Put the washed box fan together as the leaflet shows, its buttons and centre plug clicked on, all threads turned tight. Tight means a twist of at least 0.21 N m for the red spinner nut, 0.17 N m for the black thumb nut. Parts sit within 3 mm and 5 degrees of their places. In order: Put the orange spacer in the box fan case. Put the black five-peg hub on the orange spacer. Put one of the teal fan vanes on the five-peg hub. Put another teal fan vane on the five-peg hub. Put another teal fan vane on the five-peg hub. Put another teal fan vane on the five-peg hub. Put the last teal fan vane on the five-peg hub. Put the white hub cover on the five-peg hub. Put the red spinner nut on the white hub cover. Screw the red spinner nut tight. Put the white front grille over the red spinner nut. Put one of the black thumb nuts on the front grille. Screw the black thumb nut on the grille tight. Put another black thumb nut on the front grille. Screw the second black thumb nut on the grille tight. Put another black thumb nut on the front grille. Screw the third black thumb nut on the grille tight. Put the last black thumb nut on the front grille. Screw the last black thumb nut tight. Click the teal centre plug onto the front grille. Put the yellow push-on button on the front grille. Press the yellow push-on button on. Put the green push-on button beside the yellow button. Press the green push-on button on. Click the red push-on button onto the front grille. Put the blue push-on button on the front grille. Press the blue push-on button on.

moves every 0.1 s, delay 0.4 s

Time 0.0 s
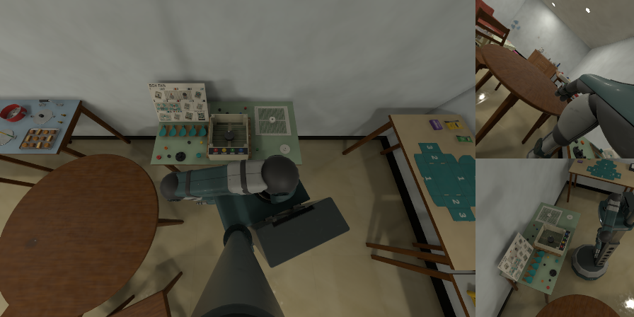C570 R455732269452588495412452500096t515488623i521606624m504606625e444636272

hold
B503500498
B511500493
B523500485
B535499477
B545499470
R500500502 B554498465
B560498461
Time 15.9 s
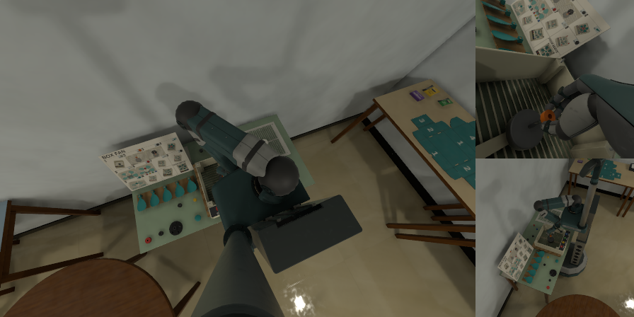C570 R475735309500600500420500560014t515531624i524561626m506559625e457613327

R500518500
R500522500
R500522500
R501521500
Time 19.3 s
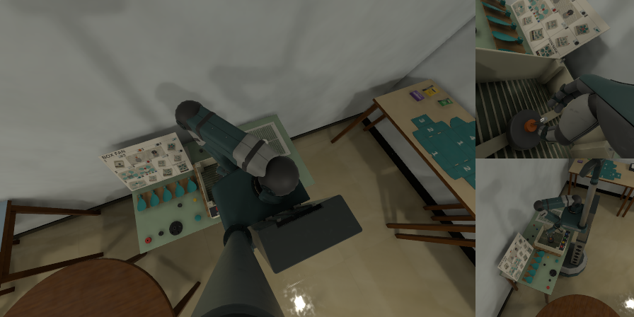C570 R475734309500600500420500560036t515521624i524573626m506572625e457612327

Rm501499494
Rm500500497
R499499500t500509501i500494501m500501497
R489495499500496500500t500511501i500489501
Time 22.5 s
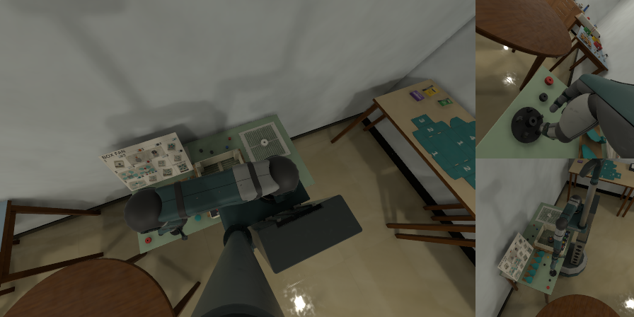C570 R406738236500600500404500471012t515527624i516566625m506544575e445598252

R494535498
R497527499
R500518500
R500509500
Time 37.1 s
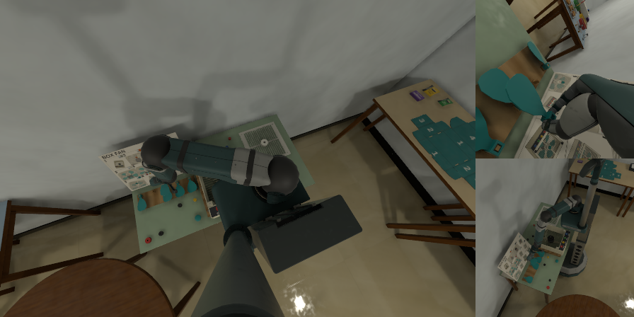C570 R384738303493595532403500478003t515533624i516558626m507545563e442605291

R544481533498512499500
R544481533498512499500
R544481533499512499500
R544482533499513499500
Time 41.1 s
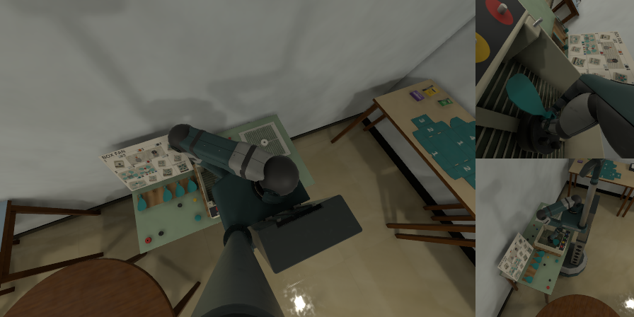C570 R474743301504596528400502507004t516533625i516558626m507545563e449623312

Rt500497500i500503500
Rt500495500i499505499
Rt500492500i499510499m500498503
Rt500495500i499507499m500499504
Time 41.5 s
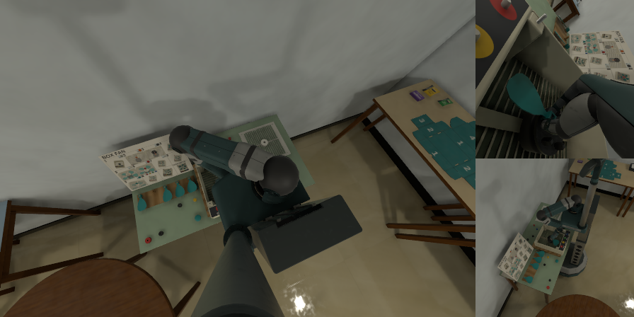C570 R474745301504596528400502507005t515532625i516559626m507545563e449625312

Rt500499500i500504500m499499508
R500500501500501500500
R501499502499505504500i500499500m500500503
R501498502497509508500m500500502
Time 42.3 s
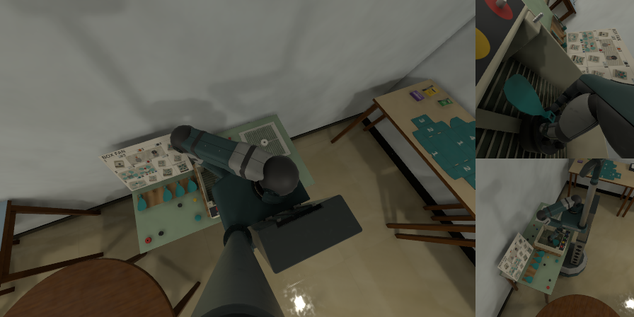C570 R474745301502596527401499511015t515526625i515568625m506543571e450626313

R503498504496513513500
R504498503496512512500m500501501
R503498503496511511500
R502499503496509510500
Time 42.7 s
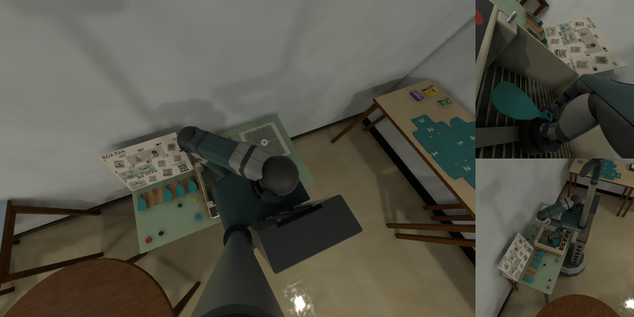C570 R475744302491597520406485531014t515526625i515568626m506543573e453632316

R500499502498505506500
R498500500
R495500499500499501500
R494500499500498501500
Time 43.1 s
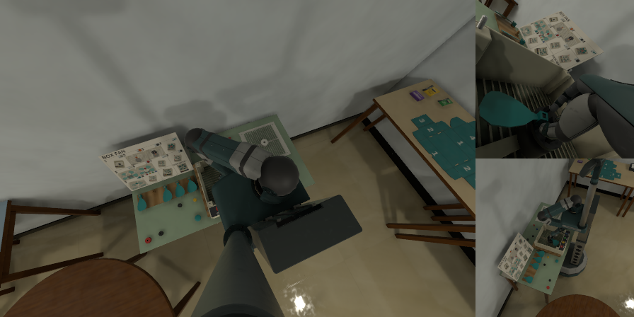C570 R475743303477596517417472548014t515526625i515568626m506544574e457640318

R494500499500498500500
R493500499500497500500
R492500499500497500500
R491500499
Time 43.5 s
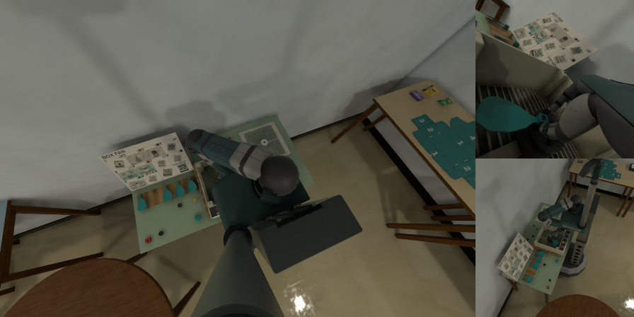C570 R474743303474595516419469550014t515526625i515568626m506544574e457642318

R491500501500498500500
R492500502
R493500503
R494500503
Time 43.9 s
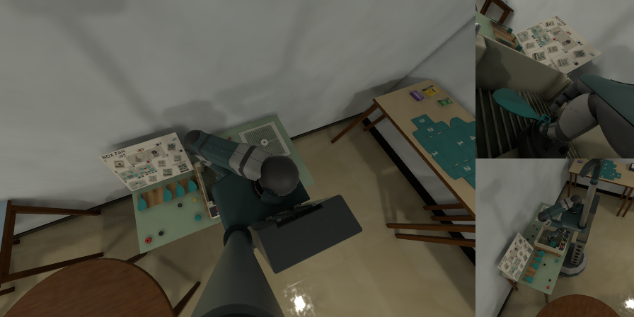C570 R471743303473595515417469547014t515526625i515568626m506544574e455640316

R495499503
R496499502
R497500502
R498501502
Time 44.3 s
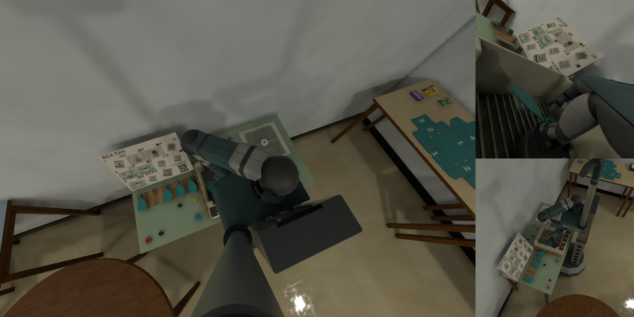C570 R467743304473595515417469546014t515526625i515568626m506544574e454637315

hold
hold
hold
R500490499499500498500
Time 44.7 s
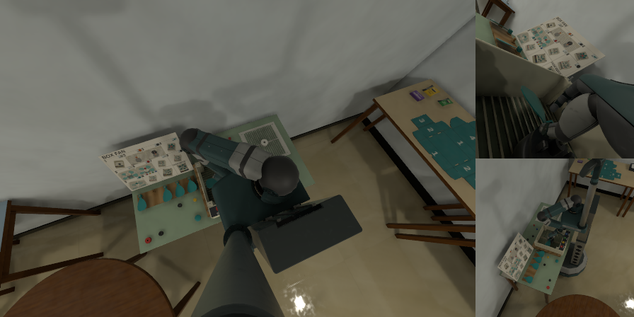C570 R466743305473595515417469546014t515526625i515568626m506544574e454636316

R499481499497499495500
R497480500494500490500
R496485501492500485500
R494486501491499484500
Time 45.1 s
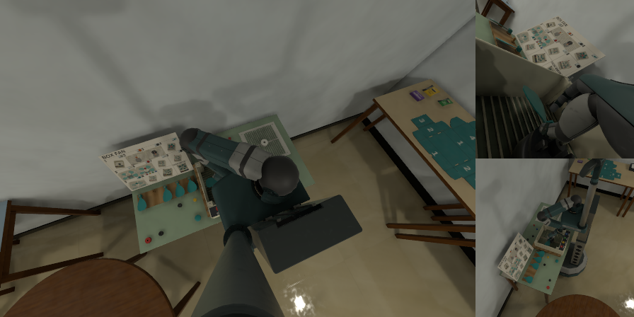C570 R466743305473595515417469546014t515526625i515568626m506544574e454636316

R489484500493497485500
R474482498498491490500
R458483495503485496500
R449486493505482499500
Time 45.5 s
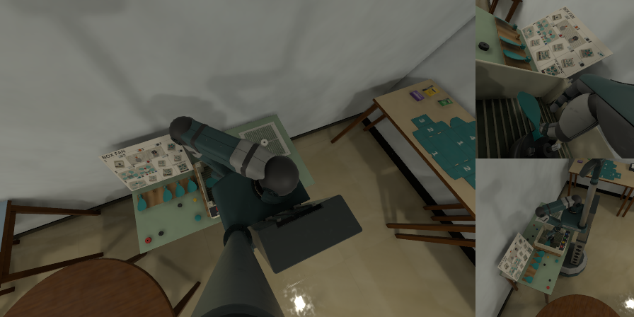C570 R465735305489599506413488547014t515526625i515568626m506544574e451619317

R447489492506482499500
R447493492507482499500
R447497492508482500500
R447503491508483500500
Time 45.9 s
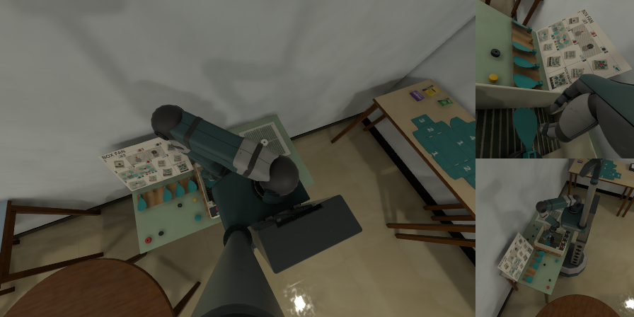C570 R452729303500600505406499533014t515526625i515568626m506544574e449597310

R447508491508484500500
R449512492508484501500
R450515492509484501500
R450517491509485501500
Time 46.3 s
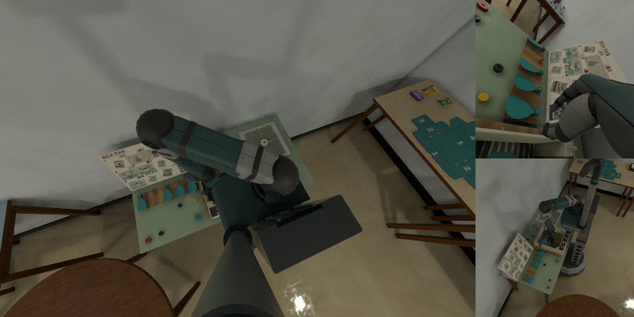C570 R430726301499599515400498507014t515526625i515568626m506544574e447587299

R450519491508486501500
R450520492507488501500
R452519493506490501500
R461515494504492501500
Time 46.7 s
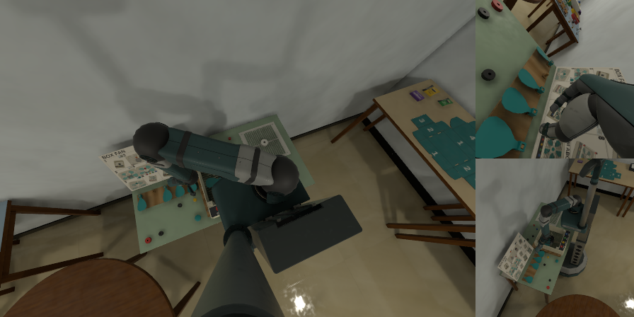C570 R408732298494596527401498483014t515526625i515568626m506544574e444592292

R472510495503495501500
R486505496
hold
hold
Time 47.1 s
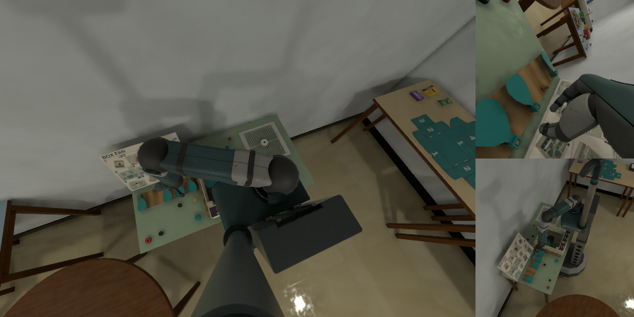C570 R387740295488593535406500467014t515526625i515568626m506544574e441603287

hold
R496510501
R493521501
R495527501
R497525500
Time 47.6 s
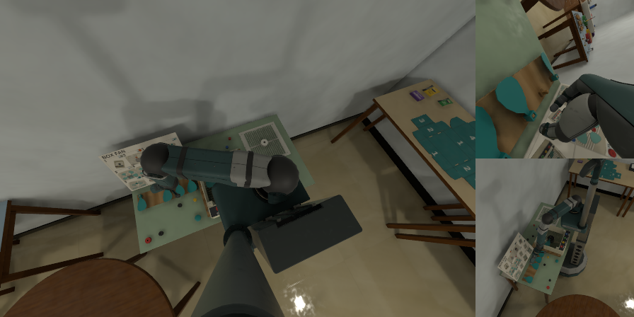C570 R382742294486592536407500464014t515526625i515568626m506544574e441608286

R499520499
R500514499
hold
R500501500
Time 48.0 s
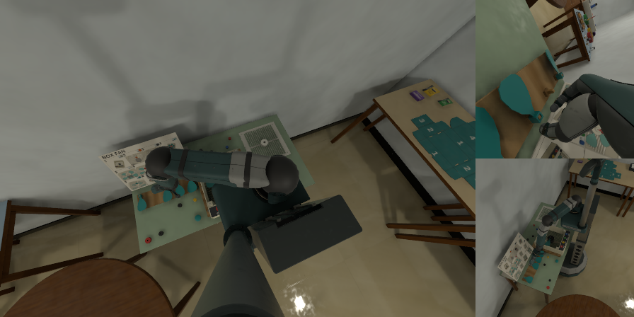C570 R380749294486592536407500464014t515526625i515568626m506544574e441615286

hold
Rt500506500i500494500
hold
Rt499506500i500494500
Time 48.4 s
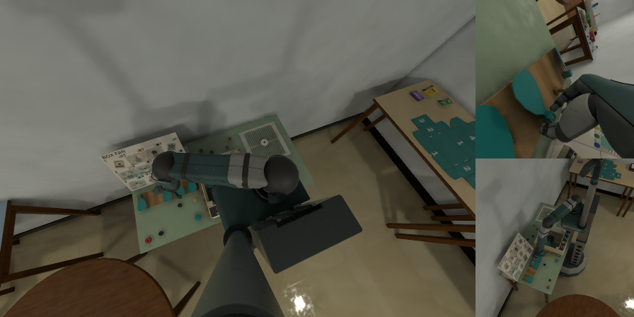C570 R379755294486592536407500464014t515526625i515568626m506544574e441622286

Rt500505500i501494500
Rt500505500i501494500
Rt500502499i500498499
Rt501506498i501494498m500500499
Rt501509497i501491497m500500497
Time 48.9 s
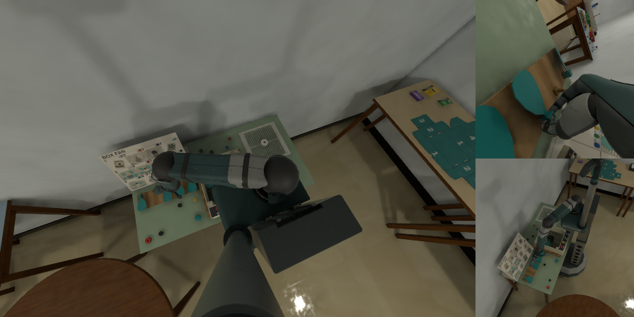C570 R379755294486592536407500464006t515532625i515562626m506544574e441622286

Ri501492497
R500498500i501491497m500500497
R500495500m500500497
R500492500m500500497
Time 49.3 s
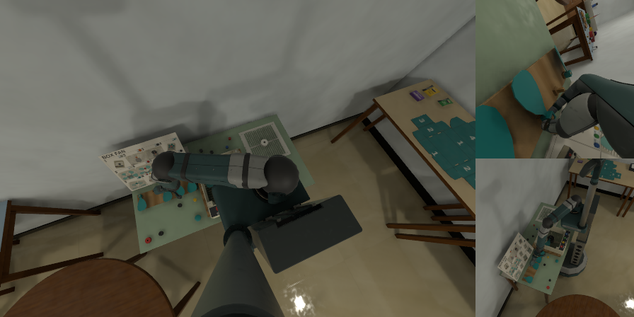C570 R379755294486592536407500464004t515533625i516560626m506544574e441622286

R500491500
R500491500m500500497
R500490500
R500490500
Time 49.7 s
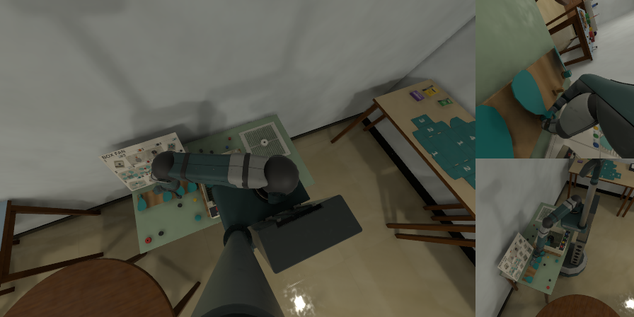C570 R379755294486592536407500464003t515533625i516560625m507544571e441621286

R501493500m500500497
R500496500
hold
Rm500501498
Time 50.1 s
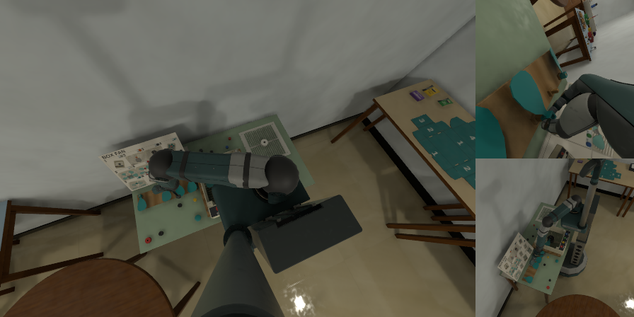C570 R379751294486592536407500464003t515533625i516560625m507544567e441617286

hold
R506496504t501513496i502488496
R515490509500502500500t501516495i502485495
R525483515500504500500t501517494i503484494
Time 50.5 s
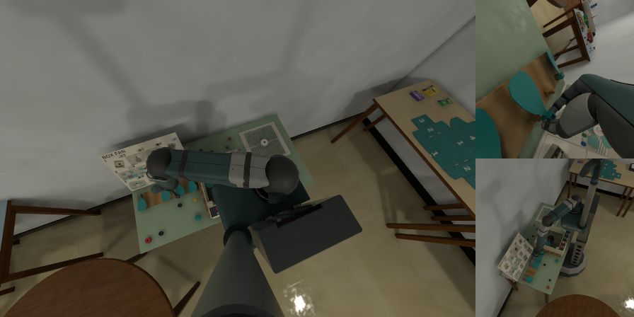C570 R379749294486592536407500464004t515533625i516560625m507544564e441615286

R533477521499506500500
R538473526499507499500
R541472527499508499500
R541472527499509499500
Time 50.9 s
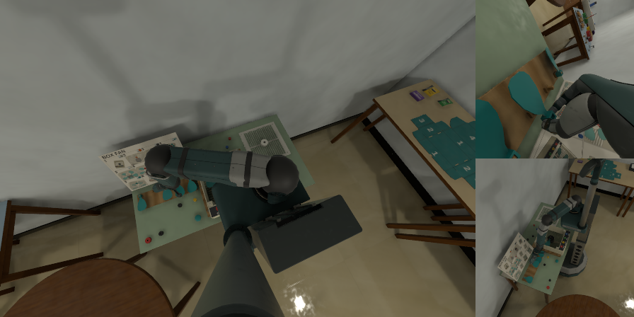C570 R383746297487592537406500466003t515534624i516559625m507545563e441613287

R541472528499509499500
R542472529499510499500
R542473529499510499500
R543475529499511499500
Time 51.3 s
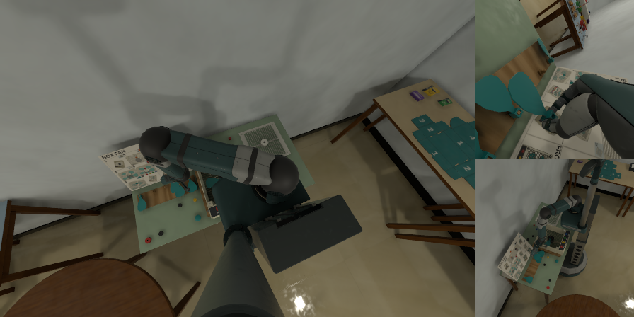C570 R400735307491593537403500476003t515534624i516560625m507545563e443599294

R544478530499512499500
R545483531499513499500t502515495
R546487531499514499500
R547491532499515499500
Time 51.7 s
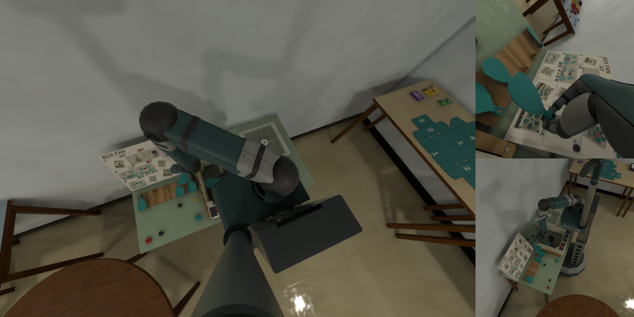C570 R417723318497593536400501490003t515534624i516560625m507545563e449586303

R548495532499515499500
R548498532499516500500
R548500532499517500500
R549500533499517499500
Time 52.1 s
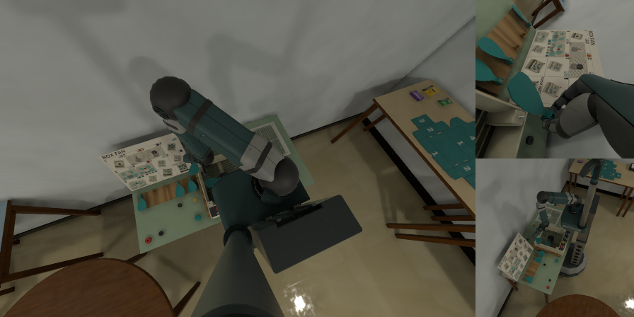C570 R436716330505594534400501510003t515534624i516560625m507545563e457577314

R549500532500517499500
R547503520500515500500
R542509500500510500500
R529513478500503499500
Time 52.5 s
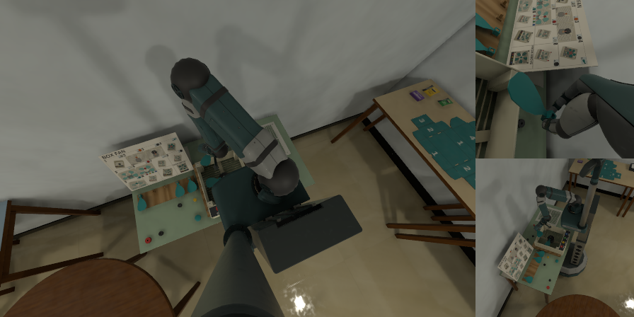C570 R456715342512595530406502533003t515534624i516560625m507545563e467576327

R514516460500495499500t503516495
R503518450500489500500
R499519446500486500500
R499518446500484500500
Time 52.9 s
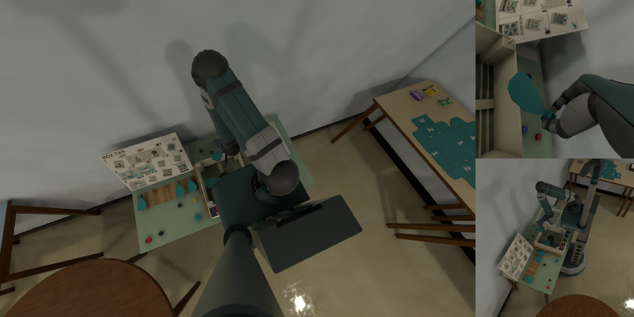C570 R474718346517595526413502550003t515534624i516560625m507545563e478579339

R498518446500483500500
R498517448500482500500
R498516452500481500500
R499517461500484500500
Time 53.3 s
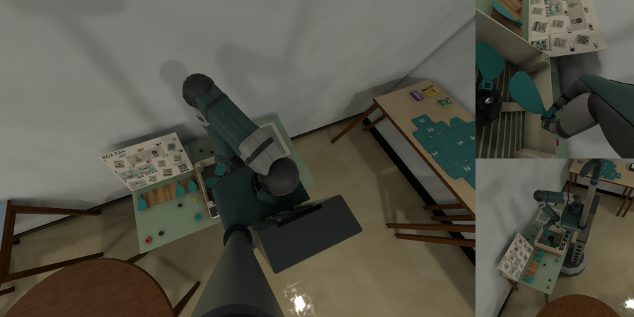C570 R476725326513595529406503535003t516534624i516559625m507545563e467594336

R499519475499490500500
R499516488499495500500
R499508495
hold
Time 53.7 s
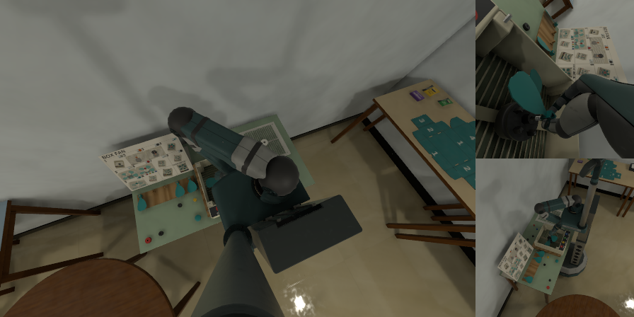C570 R475732306505595532400503509003t516534624i516559625m507545563e452611320

hold
hold
R501504500500499500500
R501507500501499500500
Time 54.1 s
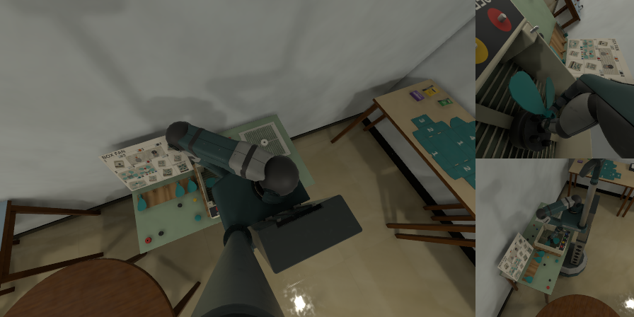C570 R475738301503595532400503502003t516534624i516559625m507545563e448620312

R501507500
R500506500
R500505500
R500504500
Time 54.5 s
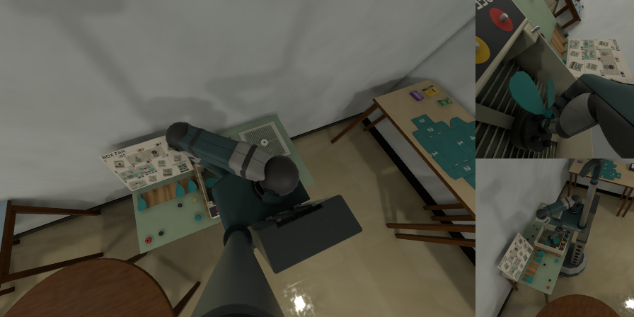C570 R475739301503595532400503501003t516534624i516559625m507545563e448620312

R500504500
R500505500
hold
hold
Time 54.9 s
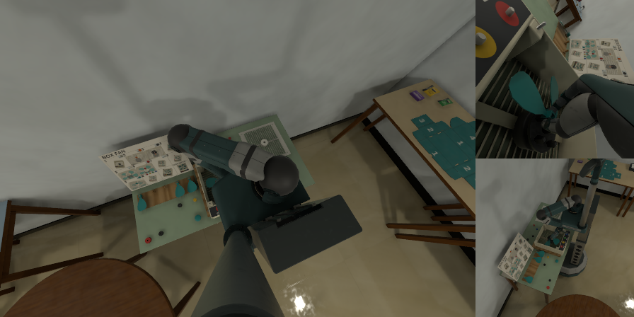C570 R475741301503595533400503501003t516534624i516559625m507545563e449623312

hold
R501502500
R501505500
R500506500
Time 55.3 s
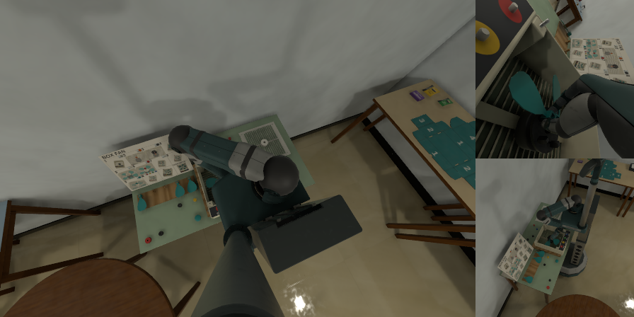C570 R475743301503595533400503501003t516534624i516559625m507545563e449624312

R500506500t502512496i501488496
Rt500504499i500496499
Rt500499500i500501500
Rt500497500i500503500
Rt500495500i500505500
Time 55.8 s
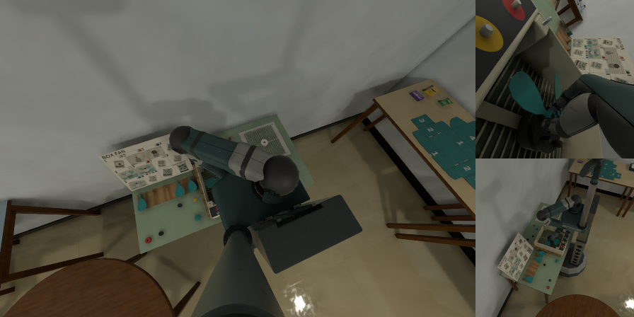C570 R475744301503595533400503501003t516534624i516559625m507545563e449626312

Rt500493500i500507500m500498503
Rt500495500i500505500m500499503
Rm500499507
Rm500500506
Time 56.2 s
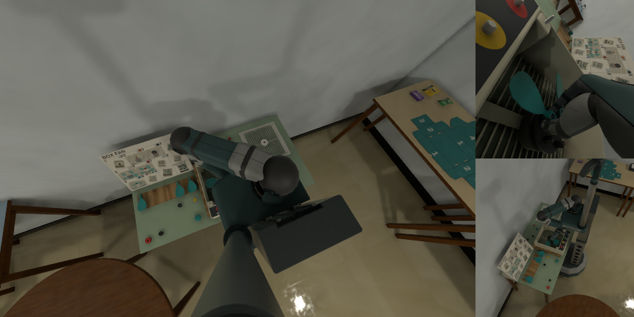C570 R475745301503595533400503501006t516532625i516561626m507545563e449627312

Rm499500506
R500499500t499500500m499500502
R500491500m500500502
R500484501500501501500t499494500i499505500m500500502
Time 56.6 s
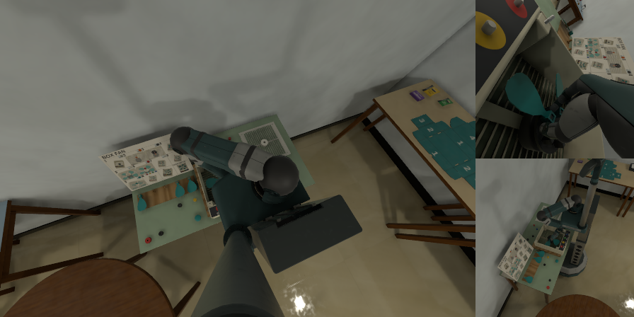C570 R475745301503595533400503501014t516526625i516568626m507544567e449627312

R499486502498506505500t500491500i499508500
R499492504496512508500t500492500
R500496505495514510500m500500501
R500497505495514511500
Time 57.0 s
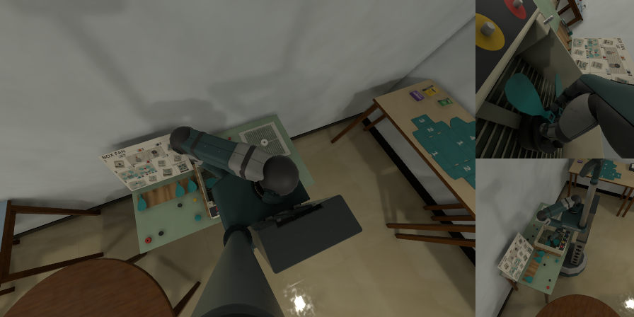C570 R475744301503595533400503501015t515526624i516568626m506544572e449625312

R500498505494514512500
R500498505494514512500
R501498505494514512500
R501498505494513512500
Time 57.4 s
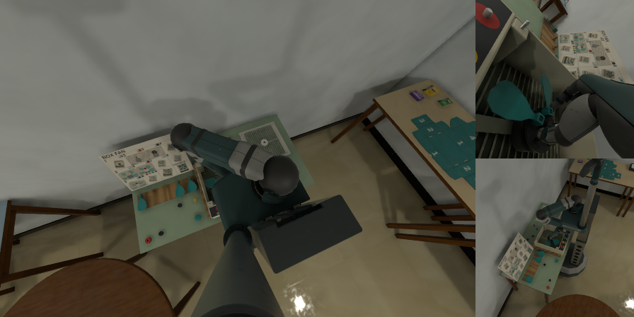C570 R475739302498596528401493515027t515518625i515575626m506544574e450625314

R502499504495512512500
R502501503495511511500
R501505502497507507500
R500510501499503503500
